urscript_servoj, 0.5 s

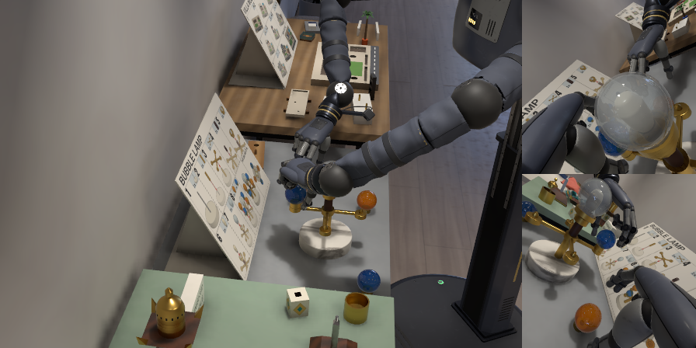R joints 62 44 -115 101 -29 -32 107, 497 -104 898, 28 19 -94, 77 54 34, 84, tips 15 -3 125, 24 96 125, 6 96 126, -10 40 66, -21 39 59. L joints 76 20 -124 53 10 42 64, 599 41 947, 5 -39 -92, -13 91 -39, 67, tips 15 -6 124, 24 -87 126, 6 -88 126, -10 -40 65, -22 -39 60. Torso joints 865. Camera 1175 1263 1864, -31 -78 -54, -93 36 2
servoj([1.0818, 0.7593, -2.0121, 1.7614, -0.5041, -0.5597, 1.8635]) # right
rq_move(33) # right
set_thumb([0.015, -0.003, 0.125]) # right
set_index([0.024, 0.096, 0.125]) # right
set_middle([0.006, 0.096, 0.126]) # right
set_ring([-0.010, 0.040, 0.066]) # right
set_little([-0.021, 0.039, 0.059]) # right
servoj([1.3241, 0.3549, -2.1707, 0.9199, 0.1827, 0.7373, 1.1149]) # left
rq_move(77) # left
set_thumb([0.015, -0.006, 0.124]) # left
set_index([0.024, -0.087, 0.126]) # left
set_middle([0.006, -0.088, 0.126]) # left
set_ring([-0.010, -0.040, 0.065]) # left
set_little([-0.022, -0.039, 0.060]) # left
set_torso([0.865])

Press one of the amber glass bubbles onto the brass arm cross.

servoj([1.0815, 0.7598, -2.0120, 1.7622, -0.5045, -0.5603, 1.8634]) # right
rq_move(31) # right
servoj([1.5249, 0.4761, -2.2078, 1.1659, 0.1513, 0.6753, 1.2233]) # left
set_thumb([0.016, -0.005, 0.124]) # left
set_index([0.023, -0.088, 0.126]) # left
set_ring([-0.010, -0.040, 0.066]) # left
set_little([-0.021, -0.039, 0.060]) # left
